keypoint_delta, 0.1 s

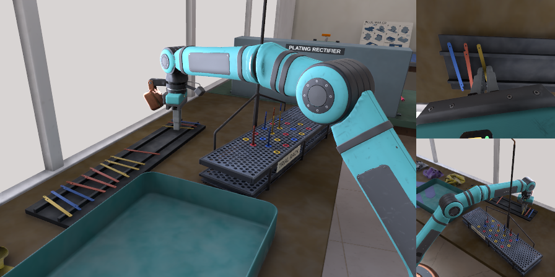R -96 410 1064, 0 100 0, -16 0 -99, 7. Base. Camera 438, 1 39 92, 100 -2 0

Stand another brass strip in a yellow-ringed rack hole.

R500498500499500495500500504 B500500500
